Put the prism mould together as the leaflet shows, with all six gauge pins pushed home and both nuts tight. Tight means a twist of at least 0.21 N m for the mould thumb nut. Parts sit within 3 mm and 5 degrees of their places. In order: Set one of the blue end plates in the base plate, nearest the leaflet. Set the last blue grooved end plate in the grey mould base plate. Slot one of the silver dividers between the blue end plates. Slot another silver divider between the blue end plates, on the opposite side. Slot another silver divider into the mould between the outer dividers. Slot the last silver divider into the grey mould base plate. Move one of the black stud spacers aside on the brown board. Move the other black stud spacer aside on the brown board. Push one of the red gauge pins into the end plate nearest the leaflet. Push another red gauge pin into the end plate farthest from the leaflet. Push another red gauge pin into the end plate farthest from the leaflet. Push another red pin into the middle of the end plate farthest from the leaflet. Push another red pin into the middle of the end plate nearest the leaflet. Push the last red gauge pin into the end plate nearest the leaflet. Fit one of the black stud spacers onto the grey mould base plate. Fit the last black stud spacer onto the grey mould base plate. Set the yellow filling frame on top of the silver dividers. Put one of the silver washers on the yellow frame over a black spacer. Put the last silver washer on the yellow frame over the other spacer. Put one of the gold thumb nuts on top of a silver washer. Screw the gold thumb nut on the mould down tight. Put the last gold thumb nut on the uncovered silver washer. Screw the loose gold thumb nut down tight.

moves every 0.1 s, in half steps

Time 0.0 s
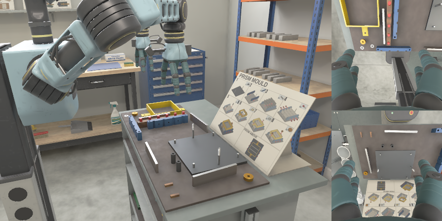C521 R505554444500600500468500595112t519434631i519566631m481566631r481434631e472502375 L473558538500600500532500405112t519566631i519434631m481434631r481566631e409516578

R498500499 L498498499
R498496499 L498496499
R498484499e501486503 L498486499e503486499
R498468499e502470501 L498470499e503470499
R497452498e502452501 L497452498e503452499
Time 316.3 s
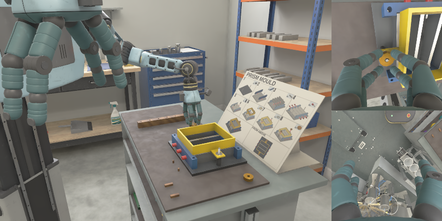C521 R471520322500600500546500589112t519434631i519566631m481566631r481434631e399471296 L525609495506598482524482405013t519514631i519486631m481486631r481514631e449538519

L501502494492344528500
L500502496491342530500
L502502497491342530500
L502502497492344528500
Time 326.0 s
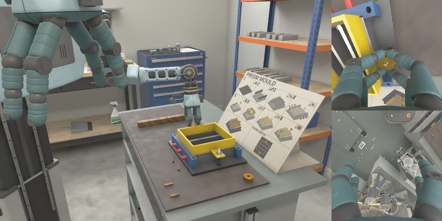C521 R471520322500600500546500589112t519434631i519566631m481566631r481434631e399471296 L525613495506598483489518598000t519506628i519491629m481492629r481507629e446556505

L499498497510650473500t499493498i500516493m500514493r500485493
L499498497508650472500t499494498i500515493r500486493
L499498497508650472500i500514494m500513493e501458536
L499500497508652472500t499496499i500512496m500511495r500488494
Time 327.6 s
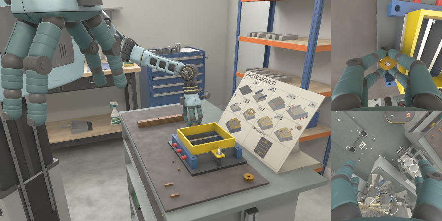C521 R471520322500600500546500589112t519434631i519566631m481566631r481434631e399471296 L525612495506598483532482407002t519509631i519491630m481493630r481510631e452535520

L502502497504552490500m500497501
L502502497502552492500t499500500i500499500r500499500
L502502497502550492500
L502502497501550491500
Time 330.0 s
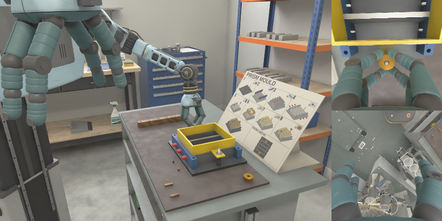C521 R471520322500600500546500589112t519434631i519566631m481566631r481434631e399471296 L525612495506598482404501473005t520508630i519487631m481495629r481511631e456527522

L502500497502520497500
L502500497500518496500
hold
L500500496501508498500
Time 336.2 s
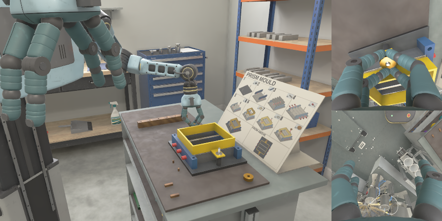C521 R471520322500600500546500589112t519434631i519566631m481566631r481434631e399471296 L524612494505598483600494499000t521506628i519491630m481500626r481511631e448546514

hold
L502502497500498500500t499499500i500510496m500499501r500488495
L503502499498494499500t499503501i500504498m500494503r500494497
L503502499498492499500t499507503i500497501m500488505r500501500
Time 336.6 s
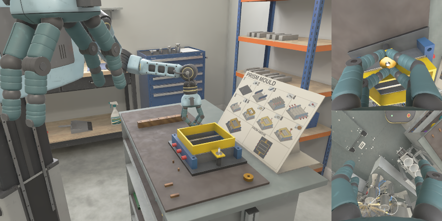C521 R471521322500600500546500589112t519434631i519566631m481566631r481434631e399471296 L524612494506598483600494501000t521506628i519490630m481499626r481512631e448546514

L503500499498492499500t499509503i500495501m500486505r500503500
L503500499499492502500t499509503i500495501m500484506r500503500
L501502498499494502500t498509502i500495501m500483506r500503500
L501500498499494502500t498504501m500482506r500501500
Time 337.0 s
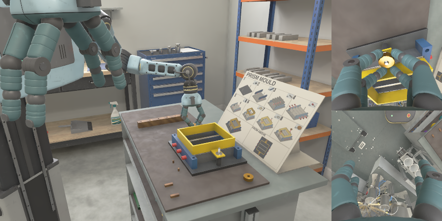C521 R471521322500600500546500589112t519434631i519566631m481566631r481434631e399471296 L525612494506598482600494505014t520515631i519485631m481493628r481515631e448546514

L501494498500494500500t499500500m500482505
L500472500i500501500m500483505
L501448498t500498500m500497501
L500434496m500506499
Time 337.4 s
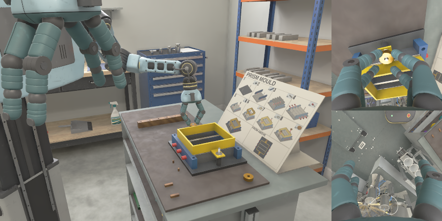C521 R471520322500600500546500589112t519434631i519566631m481566631r481434631e399471296 L525607495507598482599494508014t519515631i519485631m481478633r481515631e447545515

L501436494m500508498
L501456494
hold
Lm500502500
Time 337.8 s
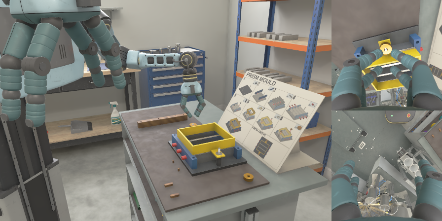C521 R471521322500600500546500589112t519434631i519566631m481566631r481434631e399471296 L525600495507598482600494508013t519515631i519485631m481484631r481515631e447543516

hold
Lm500501500
hold
L500500496
B501499500
B507494499
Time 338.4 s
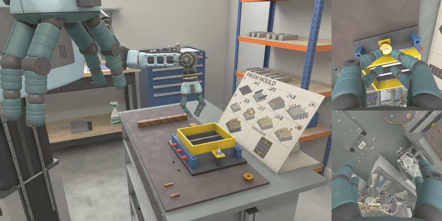C521 R471520322500600500546500589112t519434631i519566631m481566631r481434631e399471295 L525599495507598482600494508013t519515631i519485631m481485631r481515631e447543516

B515485498
B521479497
B518482497
hold
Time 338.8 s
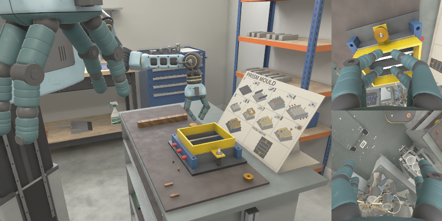C521 R474521311500600500546500589112t519434631i519566631m481566631r481434631e401471286 L529599484507598482600495507013t519515631i519485631m481485631r481515631e451543507

R499498506
L495506516
hold
hold
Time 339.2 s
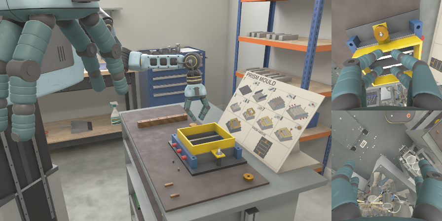C521 R473520314501600499546500589112t519434631i519566631m481566631r481434631e401471286 L528600486507598481600494507013t519515631i519485631m481485631r481515631e450543506

hold
L504500486502500501500
hold
hold
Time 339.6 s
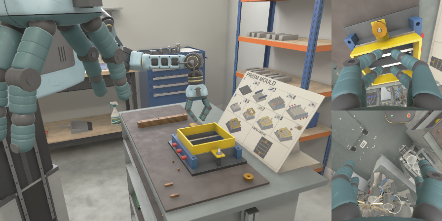C521 R474521311500600500547500588112t519434631i519566631m481566631r481434631e401471286 L529599483507598482600495507013t519515631i519485631m481485631r481515631e451543506

hold
hold
hold
hold
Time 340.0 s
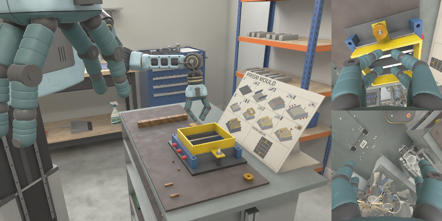C521 R474520312500600500547500589112t519434631i519566631m481566631r481434631e401471286 L529600484506598482600495507013t519515631i519485631m481485631r481515631e451543506

L508502479502494501500t500502500i500498500m500498500r500501500
L521504459502486504500t500504500i500496500m500496500r500504500
L540504428504476505500
R503504495 L555506403506466509500
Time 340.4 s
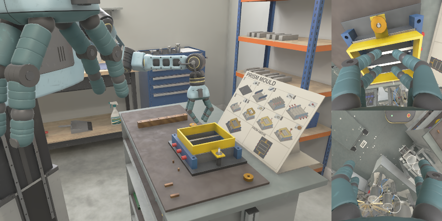C521 R473520312500600500547500589112t519434631i519566631m481566631r481434631e401471286 L531600479506598483599496513019t519518631i519482631m481482631r481518631e455543505

L567506379508460510500r500501500
L575508363508454510500e605520445
L579508356508450510500e604534418
L581508353509448508500e600544395
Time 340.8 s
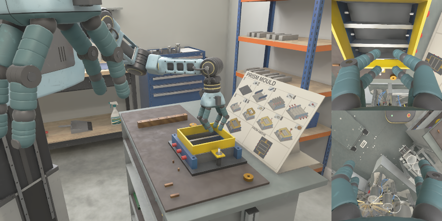C521 R473521312500600500547500589112t519434631i519566631m481566631r481434631e401471286 L542601461504599490593500536021t519519631i519481631m481481631r481519631e472546497

L581508350509448508500e594540377
L582512348510448506500e587532366
L578528351511450505500
L573550359510454504500
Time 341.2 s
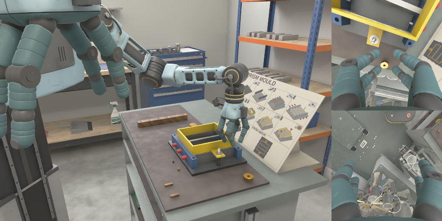C521 R473521312500600500547500589112t519434631i519566631m481566631r481434631e401471286 L554603438501600496579502561021t519519631i519481631m481481631r481519631e488552475

L559576386508464502500
L543592414506474501500
L525592447506484499500e520492442
L512578472
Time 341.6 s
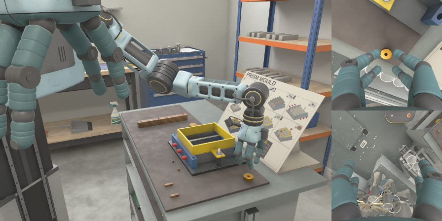C521 R473521311500600500547500588112t519434631i519566631m481566631r481434631e401471286 L562615423499600500568501574021t519519631i519481631m481481631r481519631e496551455

L506552487
hold
hold
hold
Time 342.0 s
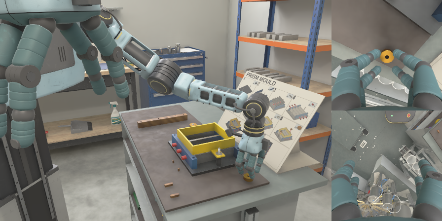C521 R473520312500600500547500589112t519434631i519566631m481566631r481434631e401471286 L563621422500600501567500575021t519519631i519481631m481481631r481519631e497550452

hold
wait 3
L503506499
hold
hold
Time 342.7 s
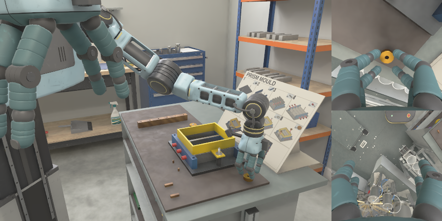C521 R473520312500600500547500589112t519434631i519566631m481566631r481434631e401471286 L563622422500600501567499575021t519519631i519481631m481481631r481519631e497550452

hold
L502516497
L502526497497498501500
L503536495
L503534495
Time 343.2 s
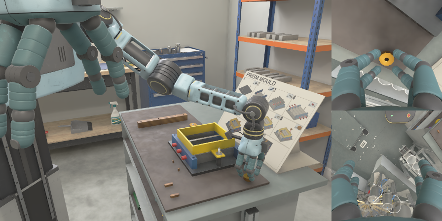C521 R473520312500600500547500589112t519434631i519566631m481566631r481434631e401471286 L563624423500600500566500575021t519519631i519481631m481481631r481519631e497550451

L503526495500500500500
hold
hold
hold
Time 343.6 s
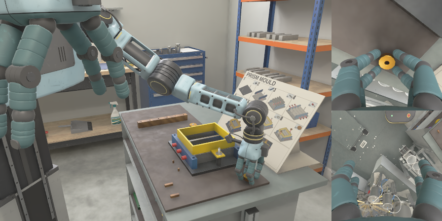C521 R473520312500600500547500589112t519434631i519566631m481566631r481434631e401471286 L563627422500600500566500575021t519519631i519481631m481481631r481519631e497550450

hold
Lt500494500i500505500m500506500r500495500
hold
Lt500494500i500505500m500506500r500495500
Lt500496500i500505500m500505500r500495500
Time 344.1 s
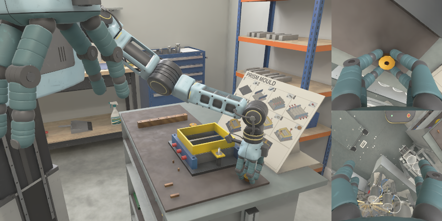C521 R473520312500600500547500589112t519434631i519566631m481566631r481434631e401471286 L563627422500600500566500575012t519513632i519485631m481487631r481514631e497550450

Lt500497499i500503499m500503499r500498499
Lt500495497i500507497m500507497r500494497
Lt500493497i500510496m500510496r500491497
L502504497t500493497i500510496r500491497
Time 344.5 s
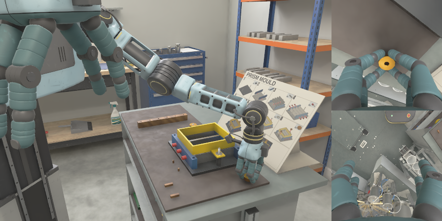C521 R473521312500600500547500589112t519434631i519566631m481566631r481434631e401471286 L563627422500600500566500575003t519509630i519490630m481491630r481510630e497550450

Lt500494498i500508497
hold
L502496497
L502484497
L501462498
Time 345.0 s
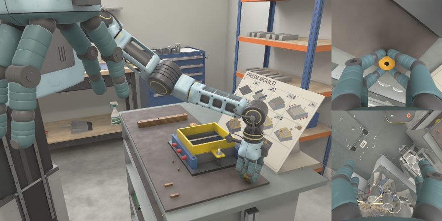C521 R473520312500600500547500589112t519434631i519566631m481566631r481434631e401471286 L563626422500600500566500575002t519508630i519490630m481491630r481509630e497550450

L500438500500496500500
L490412508500486500500
L476388523500470500500t499495498i500508497m500509496r500493497
L454390544502450501500t499494498i500509497m500510496r500491497
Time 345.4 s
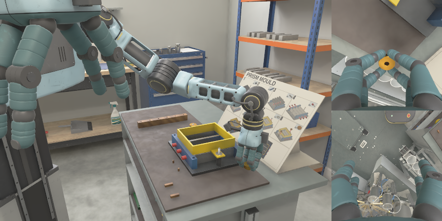C521 R473521312500600500547500589112t519434631i519566631m481566631r481434631e401471286 L562614424501600499561500579002t519508630i519490630m481491630r481509630e496551458

L431414566501426503500t499493498i500511496m500511495r500490496e451508622
L417448578501410503500
L413480580501406503500t500494497i500509496m500510496r500491496
L423502568501418503500t500496498i500507497m500508497r500493497
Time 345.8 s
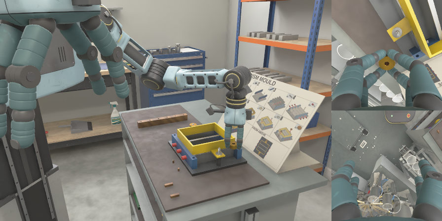C521 R473520312500600500547500589112t519434631i519566631m481566631r481434631e401471286 L550603435501600499523500597000t519508630i519491630m481492630r481509630e487553475

L444520550501438503500t499497499i500505498m500506498r500495499
L466524528501460503500t499498500i500504499m500505499r500497499
L484520514i500503499m500504499
Lt499499499m500503499r500497499
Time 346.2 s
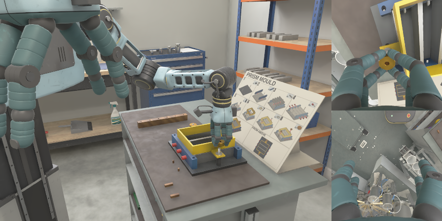C521 R473520312500600500547500589112t519434631i519566631m481566631r481434631e401471286 L542605442501600500495500600002t519508631i519491631m481491631r481510631e480555482

Li500502499r500498499
Lm500502499
Lt500499500i500501500m500501499r500499500
Li500502500m500502499r500498500
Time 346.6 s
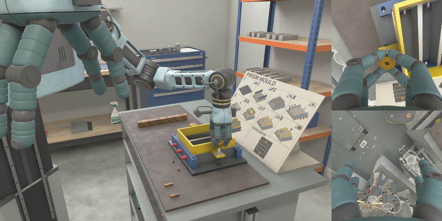C521 R473521312500600500547500589112t519434631i519566631m481566631r481434631e401471286 L542605442500600500494500600003t519509631i519490631m481491631r481510631e480555482

Lt500498499i500503499m500504498r500497499
L502506497m500503499
L500510496t499499499i500502499m500502499r500498499
L500514496t499500500i500501499
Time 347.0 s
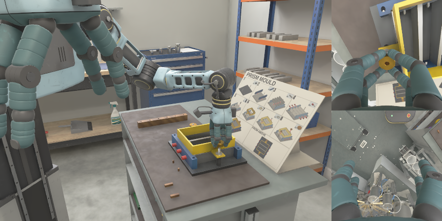C521 R473520312500600500547500589112t519434631i519566631m481566631r481434631e401471286 L542606442500600500494500600002t519509630i519491631m481491631r481510631e480555482

L500516496t499499500i500502499
L500516496t499498499i500504498m500504498r500496498
L502518497t500497499i500505498m500505498r500495498
L500518496
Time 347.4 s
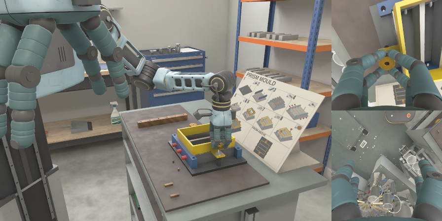C521 R473520312500600500547500589112t519434631i519566631m481566631r481434631e401471286 L542608442500600500494500600002t519509630i519491630m481491631r481510630e479555481

L502518497t500497499m500506498r500495498
L499518497i500505498
L499518497m500505498
hold
